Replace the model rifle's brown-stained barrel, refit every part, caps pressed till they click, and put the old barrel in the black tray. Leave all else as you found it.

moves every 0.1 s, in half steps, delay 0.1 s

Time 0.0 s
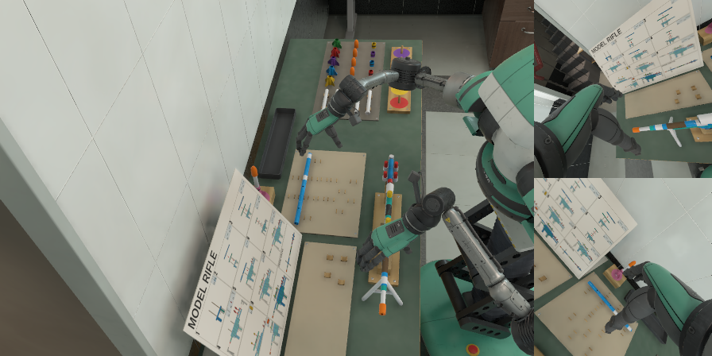C547 R509783534500600500401500488096t515488623i521606624m504606625r487607622l472604602e582770598 L540774428500600500599500513096t515512623i521394624m504394625r488393622l472396602e610763370

hold
B499502494
B495506479
B490512460
R504496499 L504498499 B487516446
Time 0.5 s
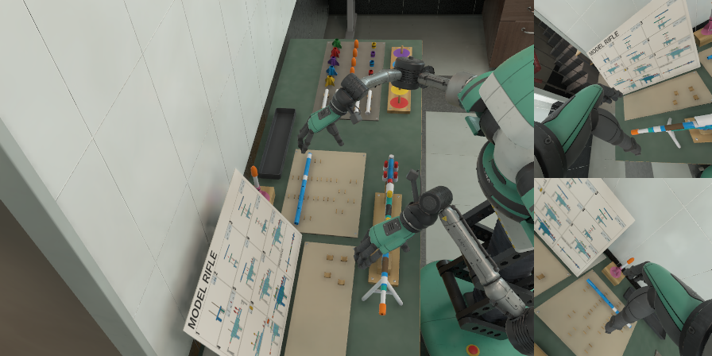C547 R511783538500600500400500491096t515488623i521606624m504606625r487607622l472604602e585770598 L538775431501600500600499510096t515512623i521394624m504394625r488393622l472396602e608763370

B486519441
B487518444
B490514455
B494507473
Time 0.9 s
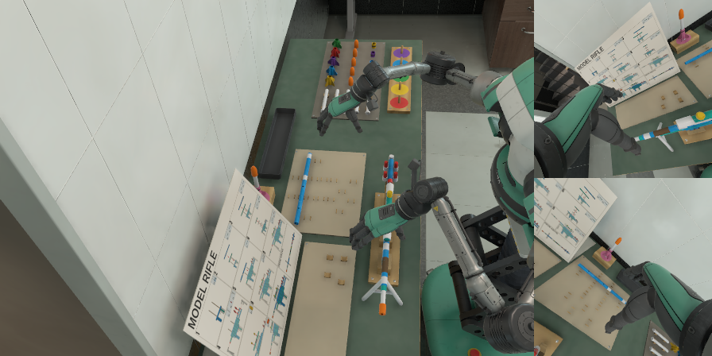C547 R527782552500600500400500507096t515488623i521606624m504606625r487607622l472604602e608770601 L538774442500600500600500494096t515512623i521394624m504394625r488393622l472396602e596763372

hold
hold
hold
hold
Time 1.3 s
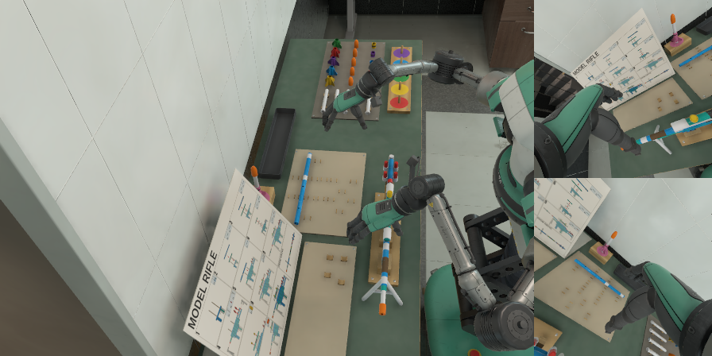C547 R530783556500600500401500510096t515488623i521606624m504606625r487607622l472604602e615770601 L537774445500600500600500491096t515512623i521394624m504394625r488393622l472396602e592763373

hold
hold
Li501500500r500511501l500502501
Li502500500m501500500r500542494l502524507
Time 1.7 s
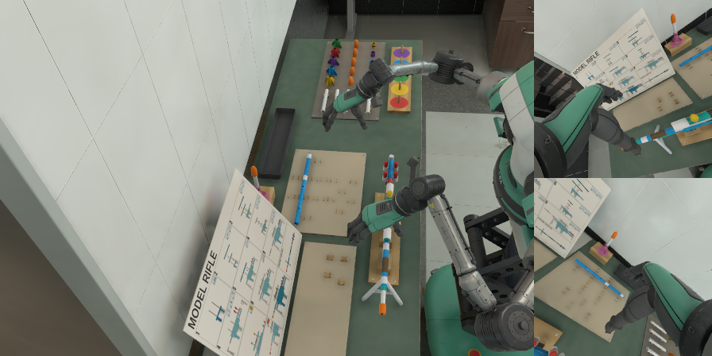C547 R530783555500600500400500510096t515488623i521606624m504606625r487607622l472604602e615770601 L537774444500600500600500491096t515512623i521394624m504394625r488394622l472396602e592763373

Li502500500m502500500r502563467l506554496
Lr503550448l507560468
Ll505537455
Ll501510465
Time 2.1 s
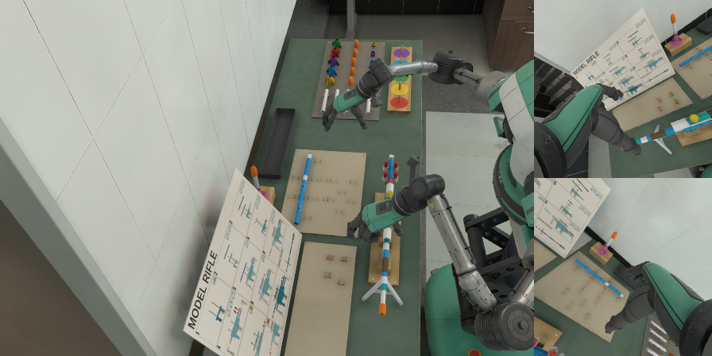C547 R530783555500600500400500510096t515488623i521606624m504606625r487607622l472604602e615770601 L537774445500600500600500491096t515512623i523394624m506394625r490460580l478459586e592763373

Ll500500486
Lr500499495l500499494
hold
Ri501500500r500489501l500498501
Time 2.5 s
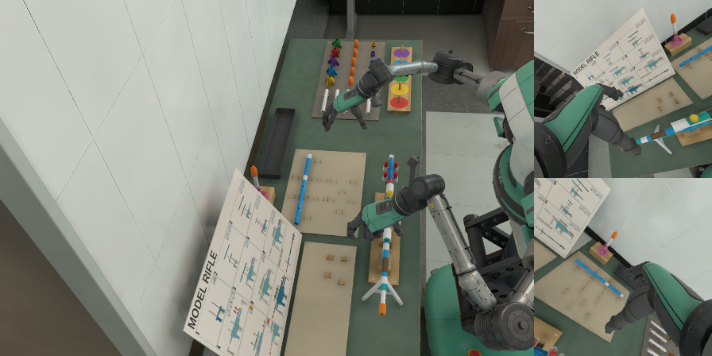C547 R530783555500600500400500510096t515488623i521606624m504606625r487607622l472604602e615770601 L537774445500600500600500491096t515512623i523394624m506394625r490460568l479461561e592763373

Ri502500500m501500500r500458494l502476507
Ri502500500m502500500r502437467l506446496
Rm502500500r503450448l507440468
Rl505463455
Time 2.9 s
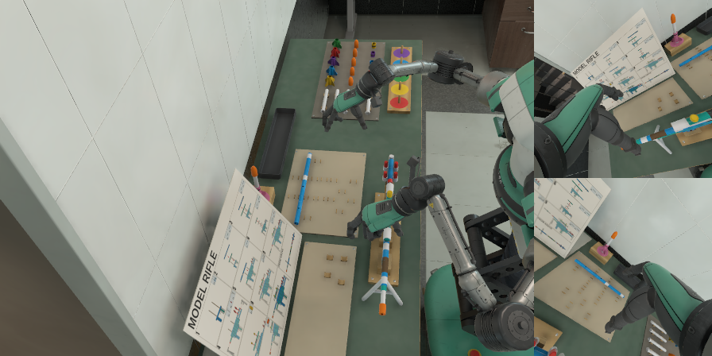C547 R530783555500600500400500510096t515488623i523605624m505606625r489549602l476561605e615770601 L537774445500600500600500491096t515512623i523394624m506394625r490460566l479461560e592763373

Rl501490465
Rl500500486
Ri500498501r500501495l500501494 Li501502501
R504500491500498500500t500506501i500491501m500494500 L504502507500508500500t500494501i501509501m500506500
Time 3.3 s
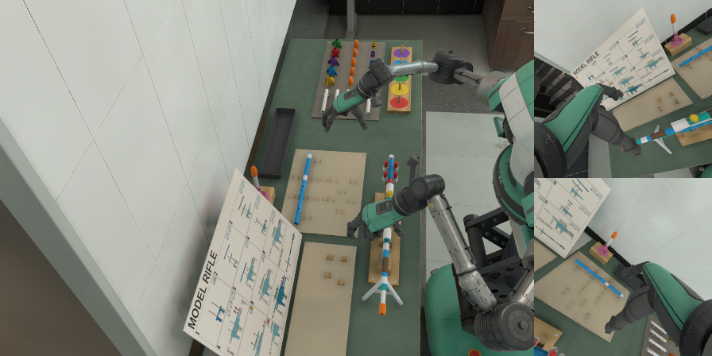C547 R530783555500600500400500510096t515488623i523606624m506606625r490539570l478538562e615770601 L537774445500600500600500491096t515512623i523394624m506394625r490460566l479461560e592763373

R509500478500492500500t500511501i500486501m500488500 L510506519500518500500t500489501i500514501m500512500
R519502455500484500500t500512501i501488500m500488500 L516512526500528500500t500488501i500512500m500512500
R527502437500478500500t500513500i501490500m500488500 L519512531500532500500t500487500i500510500m500512500
R534502424500474500500t500512500i500489500m500488500 L519512533502532500500t500488500i500511500m500512500
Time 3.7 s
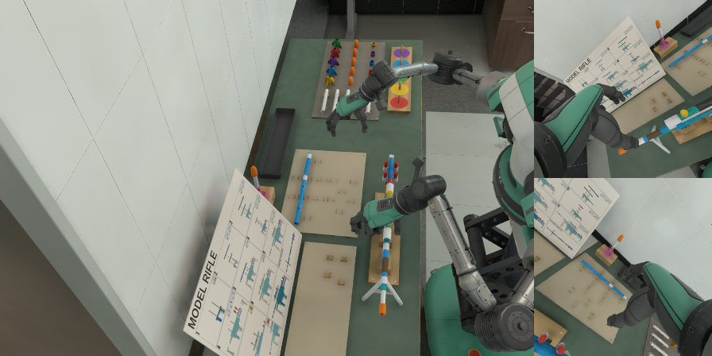C547 R533783549500600500400500503078t515500624i524591625m506594625r490540566l479539560e615770601 L539776449500600499597499477077t515500624i524409625m506406625r490460566l479461560e592764373

R536502418500474500500t500513500i500489500m500488500 L519514533502532500500t500487500i500511500m500512500
R536502416500472500500t500513500i500489500m500488500 L519514533500534500500t500487500i500511500m500512500
R536502416498472500500t500511500i500495500m500488500 L519512533500534500500t500489500i500505500m500512500
R536502416498472500500t500508500i500494500m500495500 L519512533500534500500t500492500i500506500m500505500
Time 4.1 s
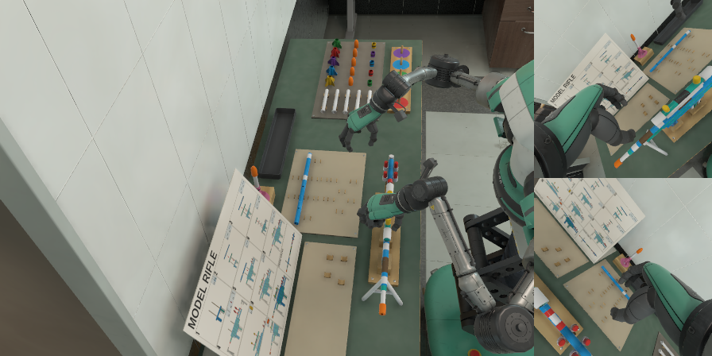C547 R540784533500600501401500484047t515516624i524577626m506579625r490540566l479539560e612771598 L543779455500600499589500455047t515484624i524423626m506421625r490460566l479461560e592766373

R536502416498472500500t500502500m500496500 L519512533502532500500t500498500m500504500
R534502416500472500500t500499500i500499500m500499500 L519514533502532500500t500501500i500501500m500501500
R534502416500472500500t500506499i500496499m500494499r500500499l500500499 L519514531502532500500t500494499i500504499m500506499r500500499l500500499
R536502416500472500500t500502500i500499500m500499500r500500499l501500500 L519514531500534500500t500498500i500501500m500501500r499500500l501500500
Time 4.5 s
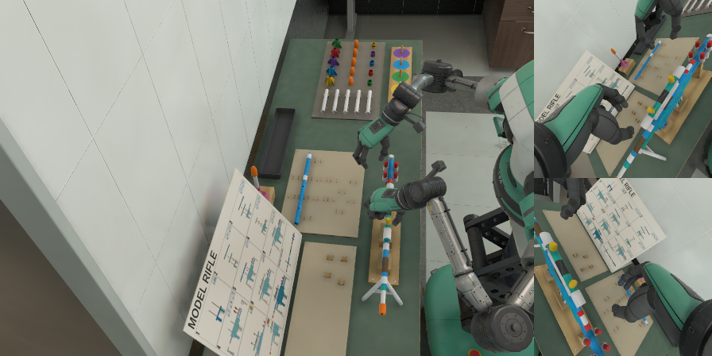C547 R547784516500600501406500465039t515520624i524573626m506573625r490540566l479539560e606773594 L546782462500600500577500436039t515480624i524427626m506427625r490460566l479461560e591769375

R536502416498472500500t500505499i500496499m500498499l500500499 L517514533500534500500t500495499i500504499m500502499r500500499
R532510425498476500500t500498500i500501500m500502500r500500501l500500501 L517520533500532500500t500502500i500499500m500498500r500500501
R527520439500480500500 L516526528502528500500
R518526459500488500500 L513530522502520500500
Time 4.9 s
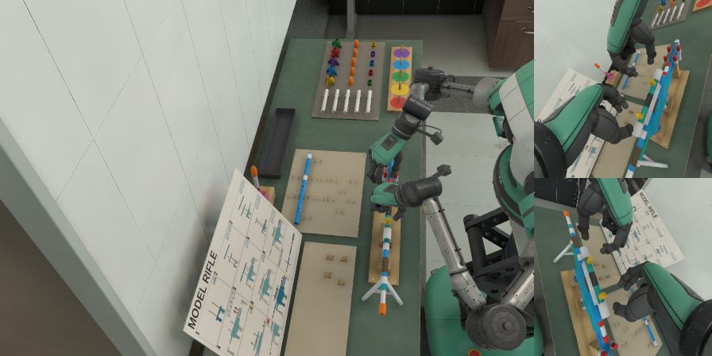C547 R554786500500600500414500449033t515523624i524571625m506572625r490540566l479539559e599774587 L550785469500600500560500420033t515477624i524429625m506429625r490460566l479461560e589771377

R509526480 L509532512
R503520495 L504526507r500500499e505502497
R502514500 L501516502
L500506500500500500500
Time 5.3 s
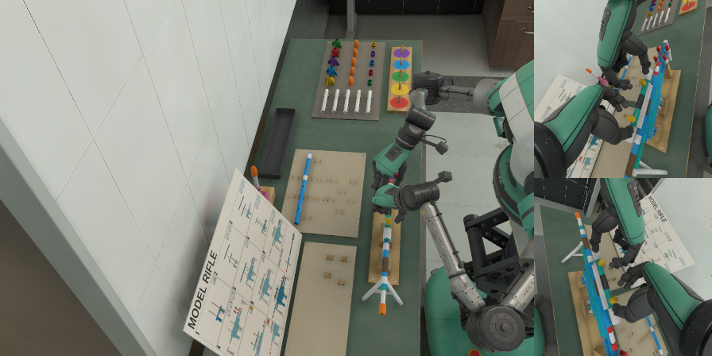C547 R556791496500600500416500445036t515521624i524572625m506572625r490540567l479539560e598776585 L551791471500600500555500416036t515479624i524428625m506428625r490460566l479461560e590774377

R500502500
L500500500
hold
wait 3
R503512505t500503500i500498500m500497500 L498510501500498500500t500497500i500502500m500502500
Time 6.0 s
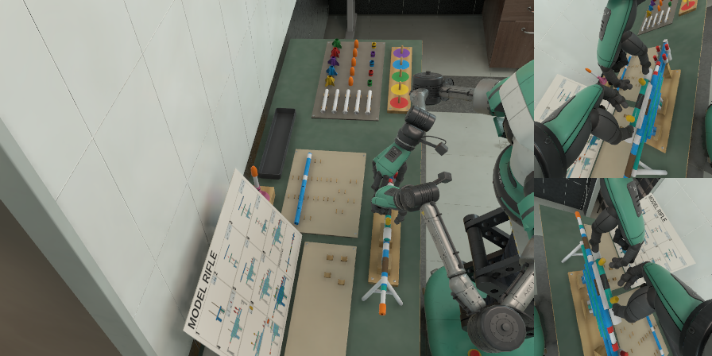C547 R556791496500600500416500445036t515521624i524572625m506572625r490540567l479539560e598777585 L551792471500600500555500416036t515479624i524428625m506428625r490460566l479461560e590773377

R504522507t500504500i500496500m500496500 L494522501498498500500t500496500i500504500m500504500
R504528507i500496500m500496500 L494528501i500504500
R501526504t500503500i500496500m500496500 L498524501t500497500i500504500m500504500
R500520500t500503500i500496500m500496500 L500518500t500497500i500504500m500504500
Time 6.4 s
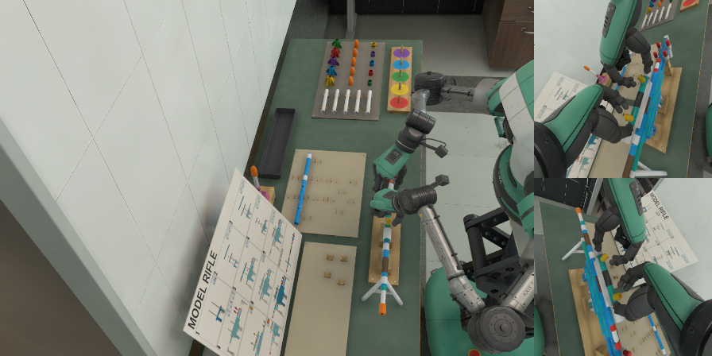C547 R557796497500600500416500445028t515525624i524568625m506568625r490540567l479539560e600778586 L550796471500600499556499417028t515475624i524432625m506431625r490460566l479461560e590775377

R500510500i500496500m500496500 L500510500t500497500i500504500m500504500
R500502500t500503500i500496500m500496500 Lt500497500i500504500m500504500
R500500500t500503500i500496500m500496500 Lt500497500i500504500m500504500
Rt500503500i500496500m500496500 Lt500497500i500504500m500504500
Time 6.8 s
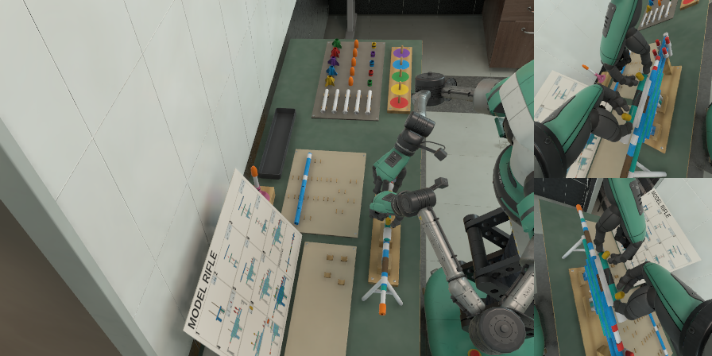C547 R556798497500600500416500445020t515528624i524563625m506563625r490540567l479539560e601779587 L550798471500600499556499417020t515472624i524437625m506436625r490460566l479461560e591776377

Rt500503500i500496500m500496500 Lt500497500i500504500m500504500
Rt500503500i500496500m500496500 Lt500497500i500504500m501504500
Rt500503500i500495500m500496500 Lt500496500i500505500m501504500
Rt500504500i500495500m500496500 Li500505500m500504500
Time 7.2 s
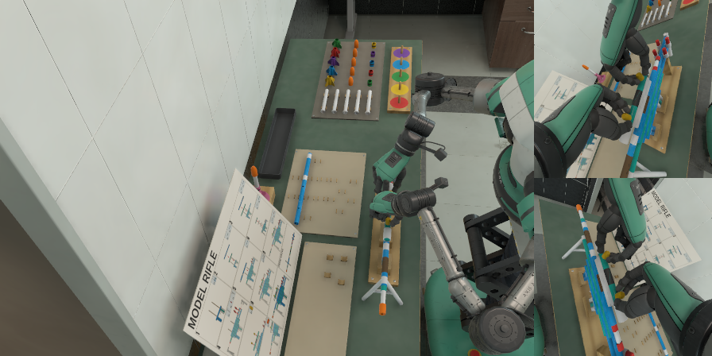C547 R556798497500600500416500445011t515532624i524558625m506558625r490540567l479539560e601779587 L550798472500600499556499417011t516468624i524442625m506441625r490460566l479461560e591776377

Rt499499500i500495500m500495500 Lt499496500i499500500m500505500
Rt500503499i499498499m500499499r500500499l500500499 Lt500496499i499502499m500501499
Rt501512496i498495497m500496497r500500497l500500498 Lt501488496i498506497m499504497r500500498l500500498
Rt502521493i498493496m500493496l501500497 Lt501485495i499509497m499506497r500500497
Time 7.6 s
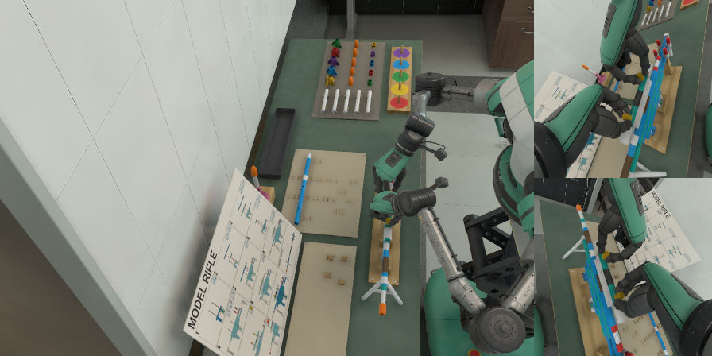C547 R556798497500600500416500445009t515532624i524555625m506556625r490540566l478539560e601779587 L550798472500600499556499417009t515467624i524443626m507443625r490460566l479461560e591776377

Rt502521493i498491497m500492496r500500497 Lt501487495r500500497l500500497
Ri498491497m499491496r500500497l501501497 Lr500500497
Rr500500497 Lt501487496m500506497r500500497l501500498
Ri498490496r500500497l500500498 Lr500500497l501499498
